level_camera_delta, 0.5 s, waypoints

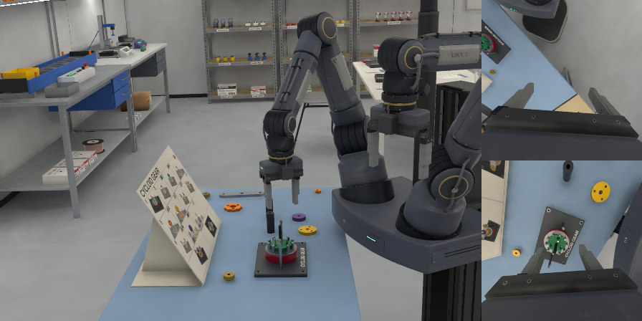R 84 613 1595, 0 100 0, 94 0 34, 68. L 298 392 1188, 0 100 0, 64 0 -76, 110. Base. Camera 775, -1 29 96, 100 5 0

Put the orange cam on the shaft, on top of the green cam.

R544527677500554500473 L500500501500500500500 B500500500
